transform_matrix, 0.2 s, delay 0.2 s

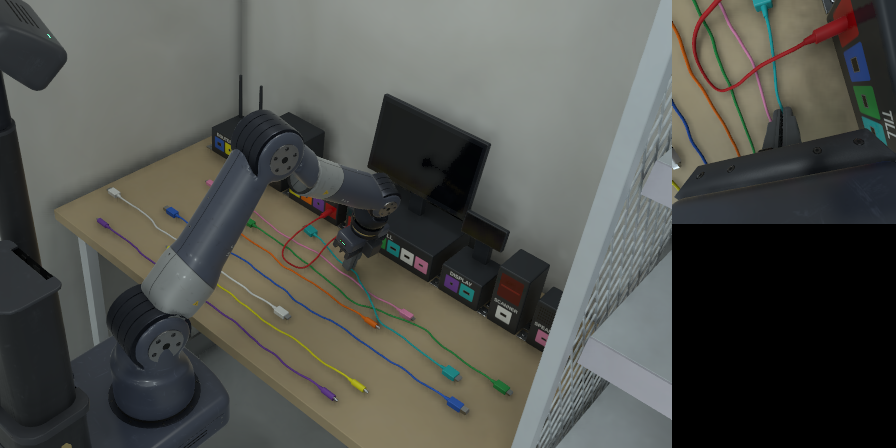R 562 -37 817, 3 26 -97, 99 -11 0, 2. Base. Camera -528 -834 1969, 62 48 -61, 66 -75 8
matrix: 0.111 0.993 0.031 0.562 0.960 -0.115 0.256 -0.037 0.258 0.001 -0.966 0.817; gripper: 0.002
base: 0.000 0.000 0.000

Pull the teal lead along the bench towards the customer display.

matrix: 0.112 0.993 0.031 0.570 0.960 -0.116 0.255 -0.098 0.257 0.002 -0.966 0.818; gripper: 0.000
